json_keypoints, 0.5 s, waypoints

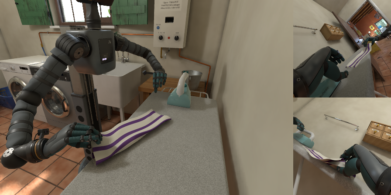R 332 -404 912, 77 49 -42, 35 22 91, 14, tips 15 29 125, 21 57 126, 4 60 126, -12 61 122, -28 90 109. L 393 15 949, 19 -78 -60, -14 58 -80, 35, tips 15 -21 124, 21 -72 125, 4 -72 125, -12 -72 122, -28 -75 109. Camera 607 -688 1230, -32 85 -42, 93 36 1
{"right": {"points": [239.6, -463.0, 961.6, 325.6, -408.3, 896.1, 337.7, -400.7, 927.2], "thumb": [15.2, 29.1, 124.7], "index": [21.2, 57.0, 125.5], "middle": [4.5, 59.8, 125.5], "ring": [-12.2, 61.4, 121.8], "little": [-27.9, 90.1, 108.9]}, "left": {"points": [370.7, 108.3, 1020.2, 389.6, 30.9, 926.3, 397.3, -1.3, 970.8], "thumb": [15.0, -21.4, 124.2], "index": [20.7, -71.7, 125.4], "middle": [3.6, -72.0, 124.8], "ring": [-12.2, -72.1, 121.7], "little": [-27.5, -74.6, 109.2]}}

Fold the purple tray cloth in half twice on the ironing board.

{"right": {"points": [237.3, -465.5, 955.3, 325.8, -409.2, 896.1, 332.8, -404.8, 914.3], "thumb": [15.3, 38.4, 124.8], "index": [21.3, 46.8, 124.9], "middle": [4.5, 50.3, 125.6], "ring": [-12.1, 51.9, 121.9], "little": [-27.8, 90.3, 109.0]}, "left": {"thumb": [14.9, -21.5, 124.2], "index": [21.3, -72.3, 125.3], "middle": [4.3, -71.8, 124.6], "ring": [-12.0, -72.2, 121.5], "little": [-27.1, -73.8, 109.5]}}
